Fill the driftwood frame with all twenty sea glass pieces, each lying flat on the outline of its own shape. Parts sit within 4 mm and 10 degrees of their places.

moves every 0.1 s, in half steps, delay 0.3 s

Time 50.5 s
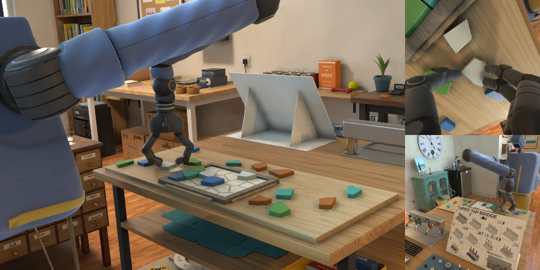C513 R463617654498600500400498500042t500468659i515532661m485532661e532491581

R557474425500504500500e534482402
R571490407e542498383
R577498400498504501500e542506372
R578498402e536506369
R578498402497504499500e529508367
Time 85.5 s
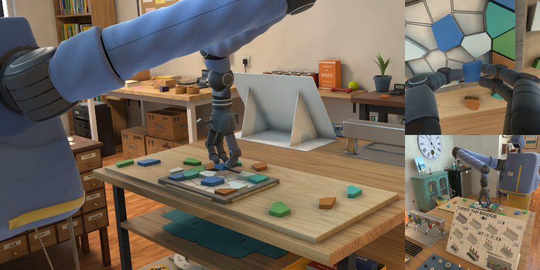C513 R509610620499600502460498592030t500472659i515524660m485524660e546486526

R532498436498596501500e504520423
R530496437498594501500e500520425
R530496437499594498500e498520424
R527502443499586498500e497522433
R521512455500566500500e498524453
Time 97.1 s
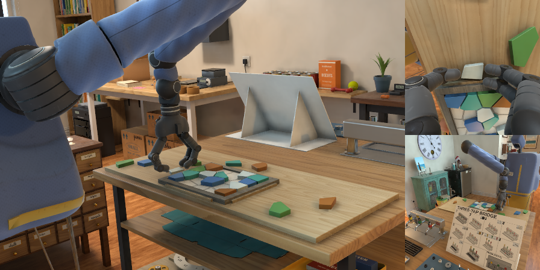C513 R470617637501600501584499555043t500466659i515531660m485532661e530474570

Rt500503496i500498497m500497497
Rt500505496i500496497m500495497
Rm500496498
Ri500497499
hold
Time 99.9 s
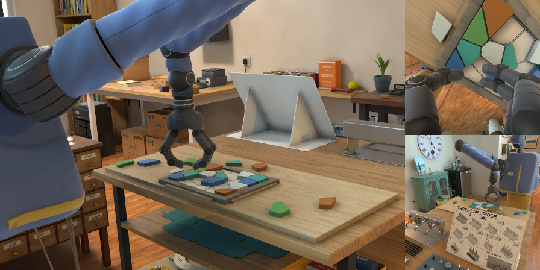C513 R481608612501600499597499478037t500470659i515529660m485529660e538470539

R462514566500426500500
R472526548502444499500
R485524529503468501500
R493510510503488501500
hold
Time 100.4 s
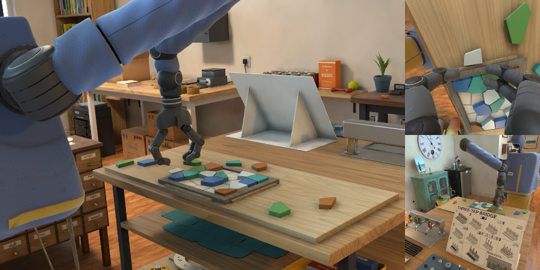C513 R471610631502600500587498549047t500465659i515533660m485534660e531469562

hold
R496500502500500500500
R497512504
R498522501t500503500i500496500m500496500
R498516501t500511500i500489500m500489500
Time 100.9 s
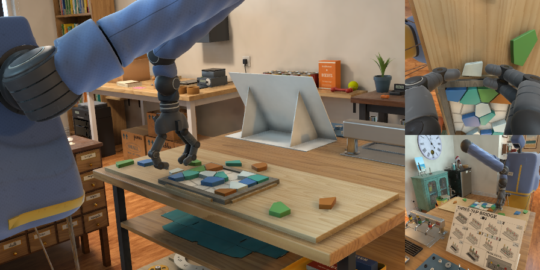C513 R469614635501600501579498561047t500465659i515534660m485534660e530472567

R498506501i500489500m500489500
Rt500505500i500495500m500495500
R497500499t500500499i500499499m500499499
Rt500502497i500498498m500497498
Rt500504497i500496498m500496498
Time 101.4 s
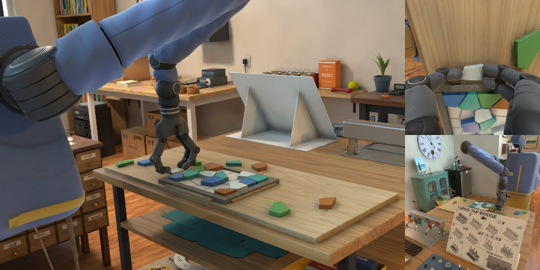C513 R470618636501600501579498561036t500469660i515528661m485528661e531475568

Rt500505497i500496498m500496498
hold
Rt500505498
R497496499
hold
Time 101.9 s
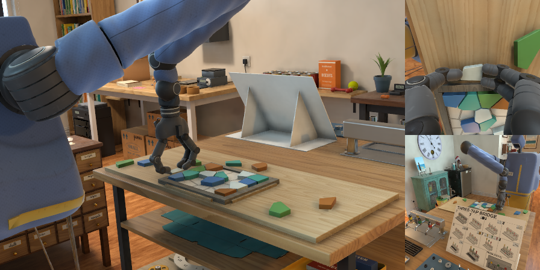C513 R470618636501600501579498561037t500469659i515527660m485528660e531475568

R496492502
R497478499500502500500
R499462494500506500500
R509456476500524500500e502470457
R519458456500546500500
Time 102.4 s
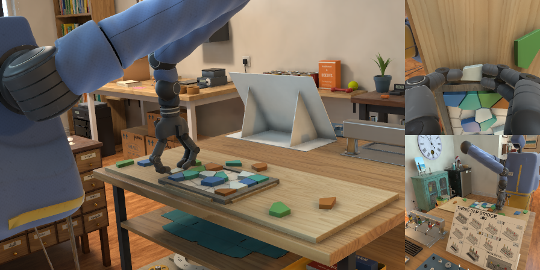C513 R469617635501600501579498561036t500469659i515527660m485528660e531475568

R530474433500568500500
R541490417498586501500e530508404
R544498411498592501500e530510398
R544498409497592499500e528514394
R542498410497592499500e524516390
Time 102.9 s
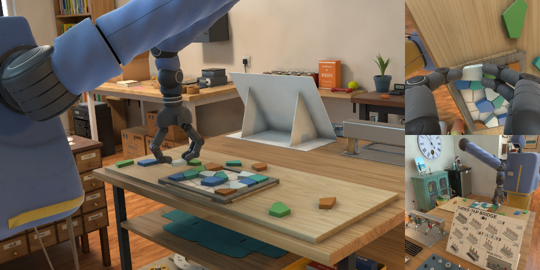C513 R474608626502600501595498531036t500469659i515527660m485528660e534469554

R541500413497590499500e520516387
R533508429499574498500e514520412
R521518450499552498500e511524444
R509514476497528499500
hold
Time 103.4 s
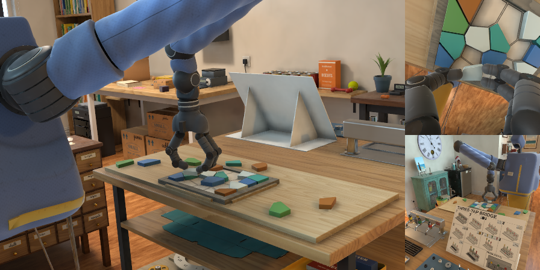C513 R487608600501600500584499446036t500469659i515527660m485528660e540472523

R498498501
hold
hold
hold
R498496501
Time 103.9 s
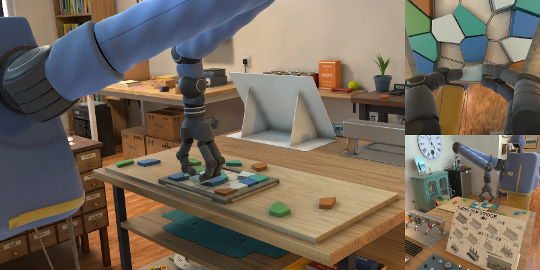C513 R490611594501600499568498426036t500469659i515527660m485528660e542475516

R498496501
hold
hold
R498500501500504500500
R498506501500508500500
R498514501
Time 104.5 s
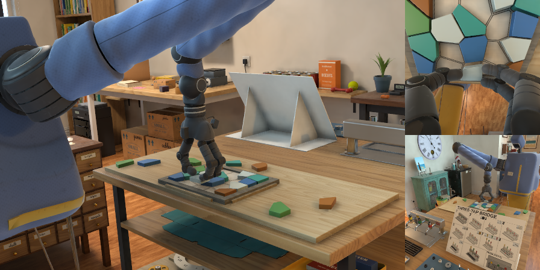C513 R490611593501600499568498427036t500469659i515527660m485528660e542475516

R498520501t500504498i500498499m500497499
R498516501t500501500i500499500m500499500
R498508501t500499500i500501500m500501500
Rt500498500i500502500m500502500
Rt500497500i500503500m500503500
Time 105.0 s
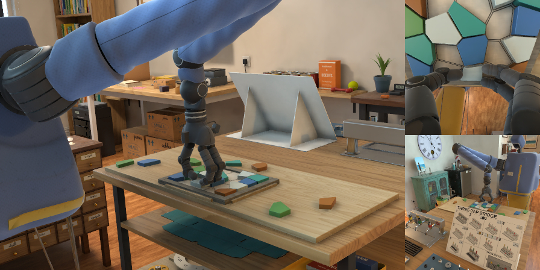C513 R490615594501600498565498424036t500469659i515527660m485528660e543478517

Rt500498500i500504500
R496496502
R496482502
R493466508t500503500i500499500m500499500
R474466525t500505499i500497499m500498499e489472523
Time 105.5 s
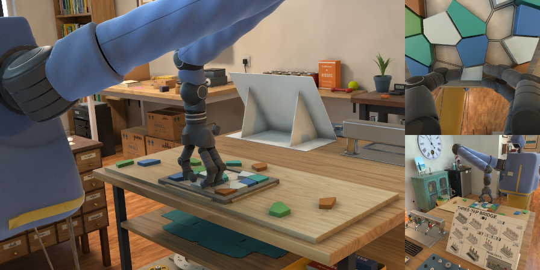C513 R490616594501600499565498424042t500467659i515530660m485531660e543479518

R456476547t500503500i500497500m500498500e488474563
R435486574t500502499i500499499m500498499e485482604
R419494591500498500500t500503499i500498499m500497499e479490629
R412498594t500499500i500499500m500499500e470494635
R411498592t500499501i500500501e466498631
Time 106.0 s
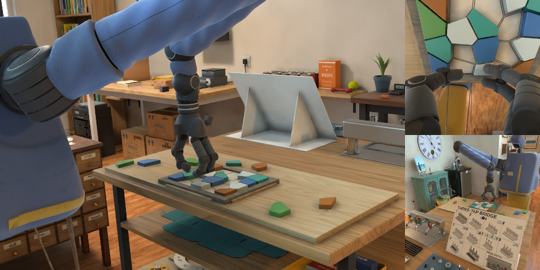C513 R484609601501600499565498424037t500470658i515529660m485530660e540473525

R411498592e461502624
R412498594503498501500e454506619
R412498594e450508614
R412498594501498502500e448508606
R412498594e442510602
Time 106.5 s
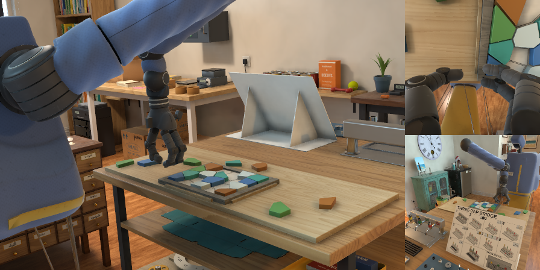C513 R460609628502600498566497425036t500470659i515529660m485528660e530469564

R412498594
R413498593502498499500
R416504590
R430518572e445524572
R449528552e461528554
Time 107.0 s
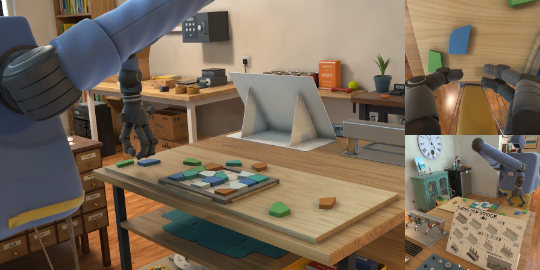C513 R436609654501600498567497426036t500470659i515529660m485528660e512471597

R475520527e483518526
hold
hold
hold
R497498499
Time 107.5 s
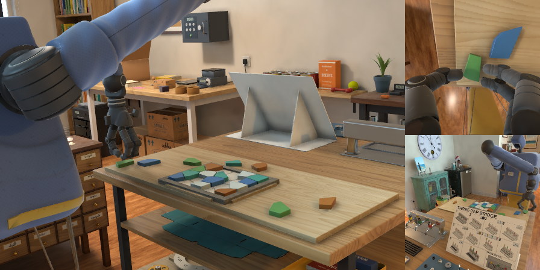C513 R423614669502600498568497426036t500470659i515529660m485528660e498476615

hold
R498506501500498500500
R498520501
R498524501t500508500i500491500m500492500
R500514500t500501500i500499500m500499500
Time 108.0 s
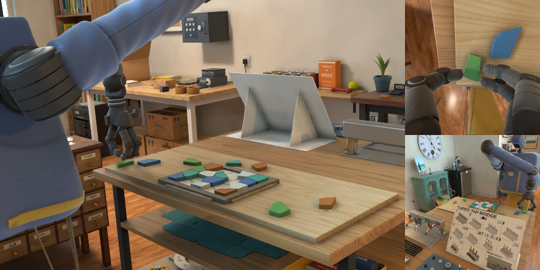C513 R423614669502600499568498427036t500470659i515529660m485528660e498476615

R500504500t500503499i500498499m500498499
Rt500499499i500499499m500499499
Rt500501499i500496499m500497499
Rt500503499i500495499m500496499
Rt500504498m500496499
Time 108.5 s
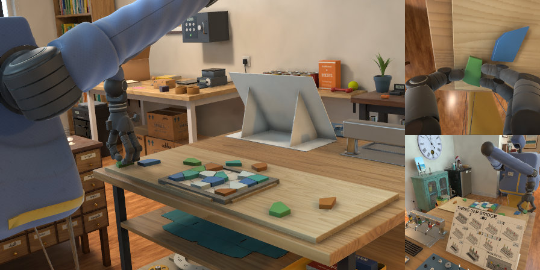C513 R423618669501600498568498427030t500473658i515526660m485526660e498479616

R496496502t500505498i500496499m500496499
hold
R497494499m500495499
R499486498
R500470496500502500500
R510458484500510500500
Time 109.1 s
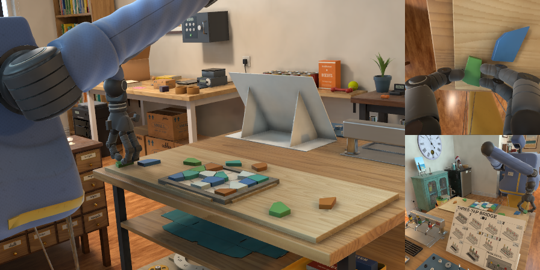C513 R423618669501600499568498427029t500473659i515524660m485525660e498479616

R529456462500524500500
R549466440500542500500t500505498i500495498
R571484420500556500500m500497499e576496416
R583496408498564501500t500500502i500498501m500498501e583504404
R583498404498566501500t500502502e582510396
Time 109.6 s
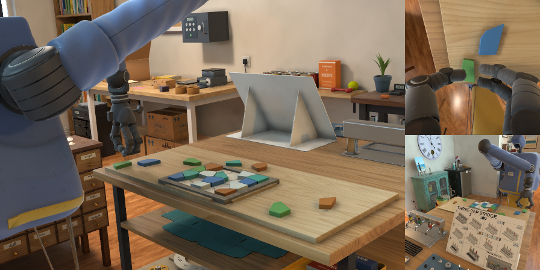C513 R428609664501600499558499418022t500477657i515521659m485521659e503474610

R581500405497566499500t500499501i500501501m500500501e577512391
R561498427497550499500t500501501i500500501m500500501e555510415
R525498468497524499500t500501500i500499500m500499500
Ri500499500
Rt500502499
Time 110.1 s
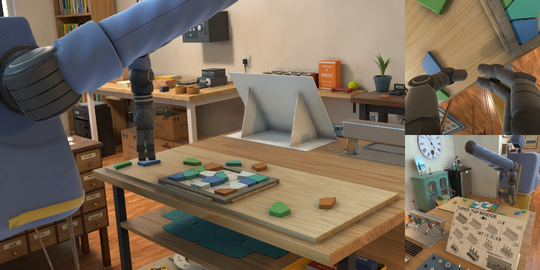C513 R450608638500600499501499400018t500478658i515519660m485519660e524475582

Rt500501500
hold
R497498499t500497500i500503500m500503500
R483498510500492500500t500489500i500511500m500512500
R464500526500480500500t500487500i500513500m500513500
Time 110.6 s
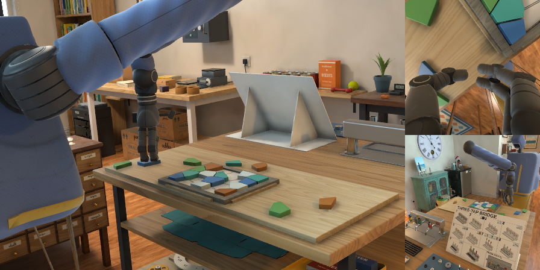C513 R452608637500600498495498400016t500480658i515518660m485518660e527475578

R445500543500464500500
R430500553500454500500m500505500
R422502556500448500500t500499501e441494581
R422502556502448499500
R423502558502448499500
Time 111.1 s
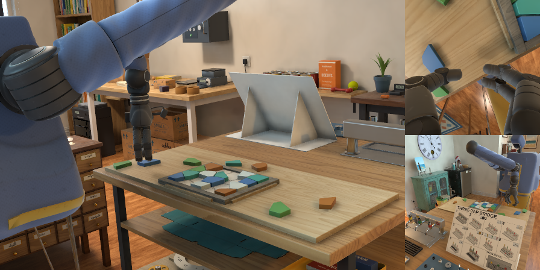C513 R443608643500600498515498401041t500468658i515530660m485530660e522475586

R427504556502448499500
R438516547501456502500t500500499
R453528535501468502500
R474522519503484501500
R489508505
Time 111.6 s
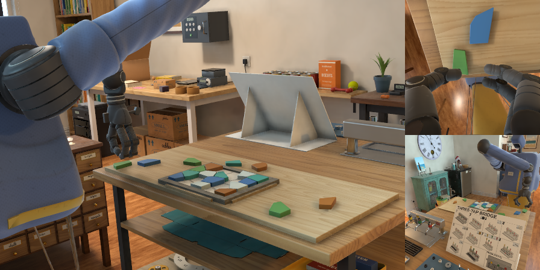C513 R423610659502600498561497421042t500467659i515532660m485531660e504474608

hold
R499498498500500500500
hold
hold
R498510501
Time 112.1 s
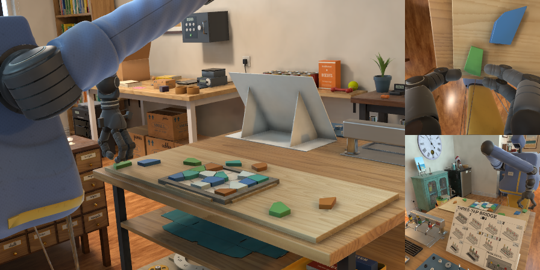C513 R418614663501600499569498428042t500467658i515532660m485531660e498477615

R500522500t500503500i500498500m500497500e501512506
R500520500t500511500i500489500m500489500
R498508501t500502500i500499500m500499500
Ri500499500m500499500
Rt500499499i500499499m500498499
Rt500502499i500496499m500496499
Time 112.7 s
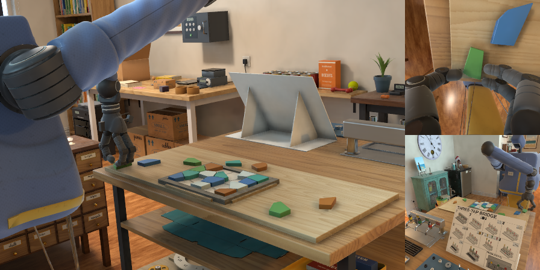C513 R419618663501600498569498428036t500470658i515529660m485528660e498479617

Rt500503499m500496499
Rt500503499i500497499m500497499
Ri500496499m500496499
R498496501t500504499
R497494499m500495499
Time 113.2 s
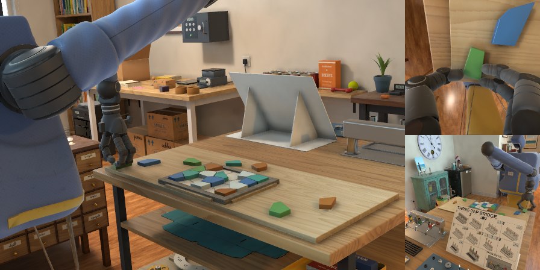C513 R418618663501600498569498428033t500471658i515526660m485526660e498479617

R499480498t500506498i500495499
R502464495500502500500t500507497m500494498
R518456481500514500500t500508497i500494498
R536458463500530500500
R558472444500546500500t500509496i500493497m500493497
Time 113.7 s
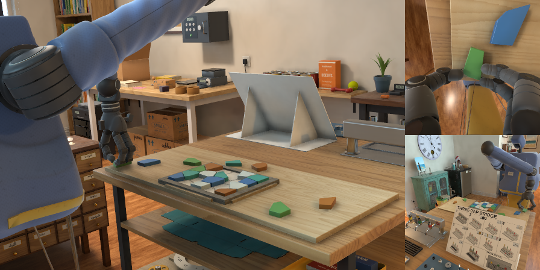C513 R419615663501600499569498428032t500471659i515526660m485525660e498478616

R577488429500560500500e575498414
R586498420500566500500
R587498417497568499500
R585498418497568499500
R584498421497566499500e568508386
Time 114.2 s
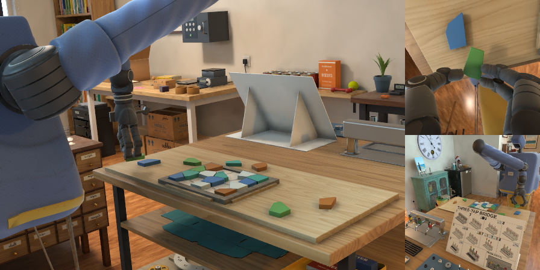C513 R434608649501600499535499406032t500471659i515526660m485526660e512474600

R584498421497566499500e561506381
R584498421497568499500e557510376
R586498420499568498500e551512368
R584498421499566498500e543514365
R569506435497554499500e532520390
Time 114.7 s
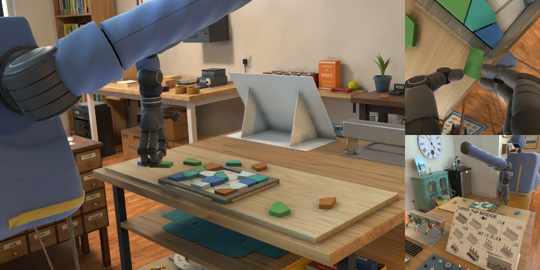C513 R458608626499600499470499405032t500471659i515526660m485526660e532476568

R549516453497540499500e524524423
R527516477499522498500e514518458
R508504494499506498500
hold
R496496502499500498500
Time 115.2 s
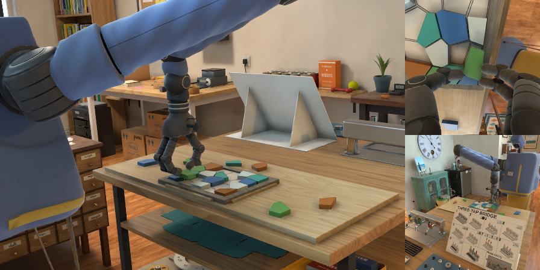C513 R477611608498600499427498432032t500471659i515526660m485526660e543481536

hold
R497498499
R496502500
R496504500500498500500
R496510502
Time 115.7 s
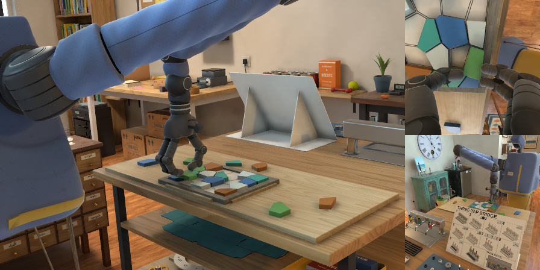C513 R478611608499600499426499433032t500471659i515526660m485526660e543481535

R496514502t500507497i500494498m500494498
R498512501t500503499i500497499m500497499
R497506499t500499500i500501500m500501500
Rt500498500i500502500m500502500
Rt500496500i500504500m500504500
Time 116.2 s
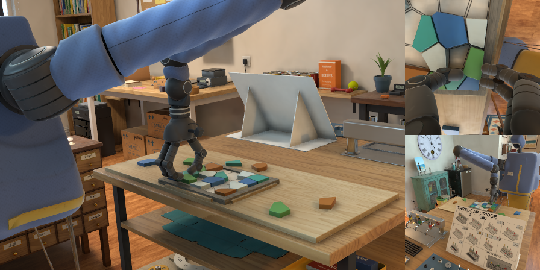C513 R478614608499600499427498432032t500471659i515526660m485526661e544484536

R498494501t500498500m500504500
R498492501
R497480504500498500500
R494466507500496500500i500502500m500501500
R484472523500484500500t500497500i500504500m500503500
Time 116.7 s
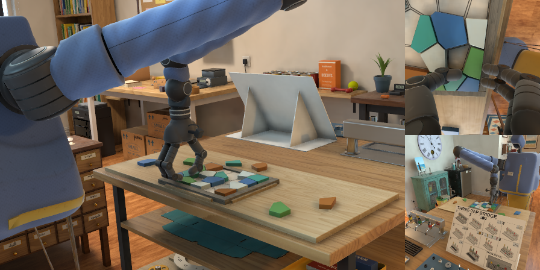C513 R478614607499600499427498432039t500468659i515529661m485529661e544484536

R471486547499468498500e485486558
R456494576497452499500e476486595
R442498598500438500500i500501499e467490615
R436500605500430500500e461494620
R436498603500428500500e455496616
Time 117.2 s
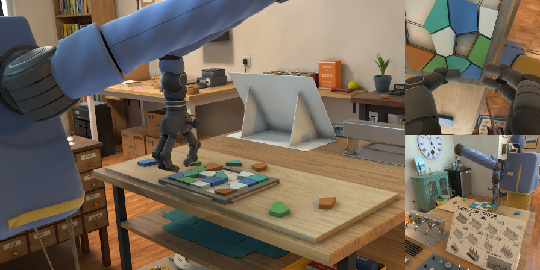C513 R474609615499600499440498420044t500466659i515533661m485532661e541480542

R436496603503430501500e449498608
R436496603503430501500e447494600
R438500604502430499500e441498600
R438504604502430499500e437498596
R446514587503442501500e446506578
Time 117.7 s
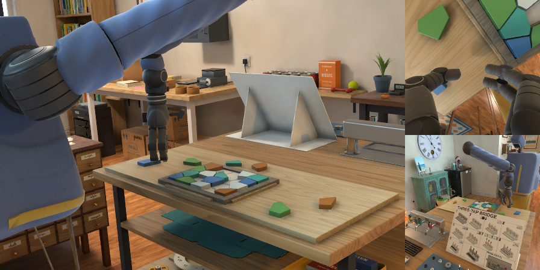C513 R457609644500600497503497400045t500465659i515533660m485533661e528477576

R461526562503458501500e463516557
R480522533503476501500
R494508511
hold
R498498496
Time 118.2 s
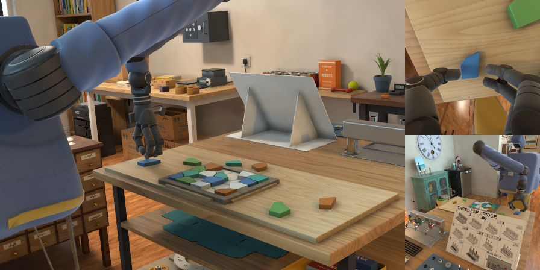C513 R444613667501600497554497416045t500465659i515533660m485533661e512477601

hold
hold
R498512501
R498526501t500502499i500496500m500495499
R498520501t500510499i500488500m500489499
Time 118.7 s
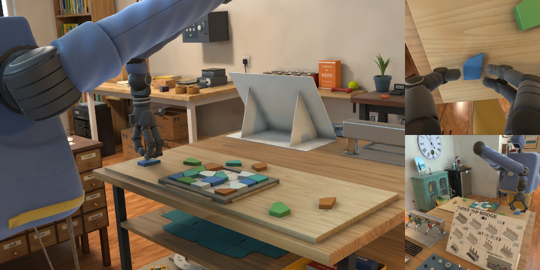C513 R444614668501600499555498417045t500465659i515533660m485533661e511478602

R498506501t500507500m500494500
Ri500495500m500495500
R497500499t500500499i500499499m500499499
Rt500503497i500498498m500497498
Rt500505497i500496498m500496498
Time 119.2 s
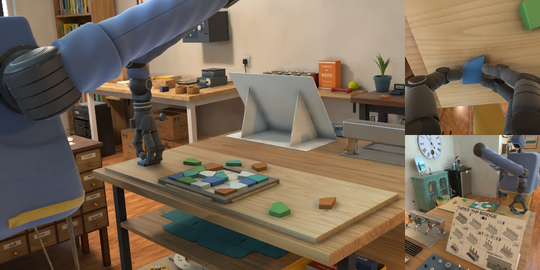C513 R444618668501600499555498417035t500469659i515527661m485527661e512480604

Rt500506497
Rt500507497i500494498m500494498
hold
R498498501
R498496501
R498492501
R497478499
R501462497500506500500
R515454489500526500500
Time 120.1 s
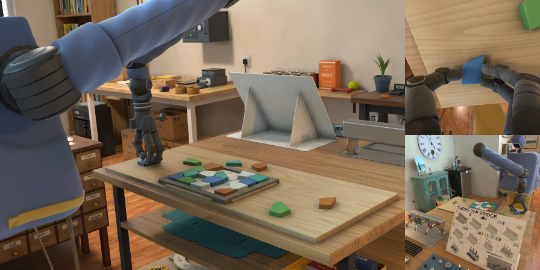C513 R444618668501600499555498417035t500469659i515527660m485526660e512481604

R531458477499550498500
R550474466500574500500e541502446
R560490459500590500500e555516434
R567498453498598501500e556526432
R567500453498600501500e556524425
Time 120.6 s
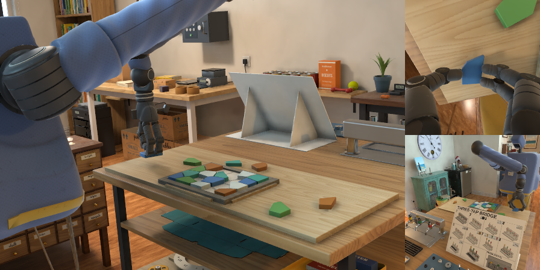C513 R448609665501600499537498407035t500469659i515527660m485526660e515476597

R565498454499600498500
R565498454499600498500
R565498454498598501500
R567498453498598501500e540522420
R567498453499600498500e533514420
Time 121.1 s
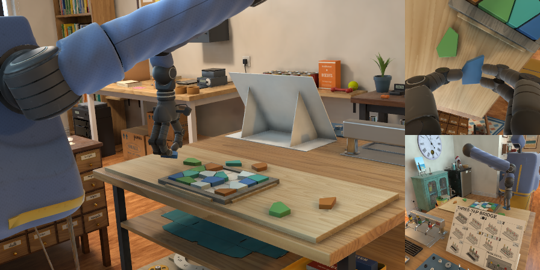C513 R466608652499600499447499415035t500469659i515527660m485526660e530481577

R565496454499600498500e530520422
R565498454497598499500e531524419
R567498453497600499500e528524418
R565498454499600498500e524522418
R561498456499596498500e517514424
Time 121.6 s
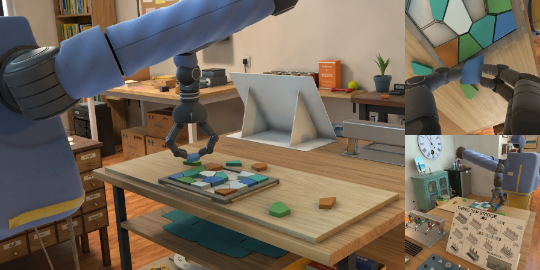C513 R485608639498600500400498495035t500469659i515527660m485526660e541487554

R549508464499578498500e507492444
R535516475499554498500e502486466
R517512490500528500500e500498482
R504502498500508500500
hold
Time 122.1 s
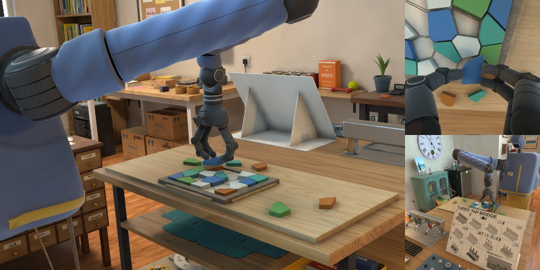C513 R503609627499600501434498575035t500469659i515527660m485526660e546490533

R496496500
hold
hold
R496500502499498498500
R497506504
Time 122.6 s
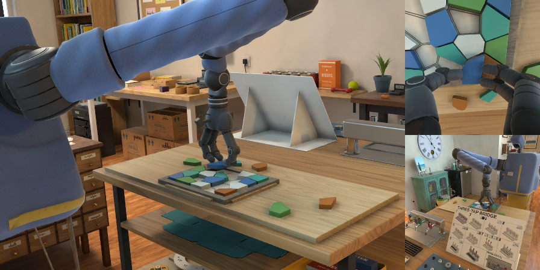C513 R505611625499600502444498583035t500469659i515527660m485526660e546490531

R497512504500498500500
R496514502t500506498i500496499m500496499
R497510499t500502500i500499500m500499500
R497504499t500499500i500501500m500501500
Rt500497500i500502500m500502500
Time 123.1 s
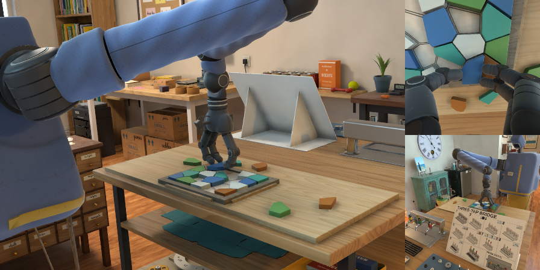C513 R505613626499600501443499582035t500469659i515527660m485526660e546491533

Rt500496500i500503500m500503500
R498494501t500498500i500503500m500504500
R498490501t500500499
R498478501500498500500t500501500
R501466502500494500500t500498500i500504500m500504500
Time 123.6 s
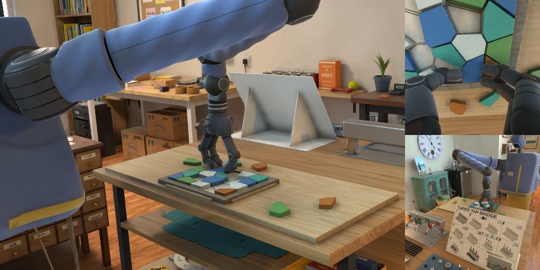C513 R505615626499600501443498582039t500467659i515528660m485528660e547492533

R514472507500478500500
R532486512500460500500e493478499
R548496517500444500500e490468502
R554496521500430500500e492478506
R558498521499424498500e496490506
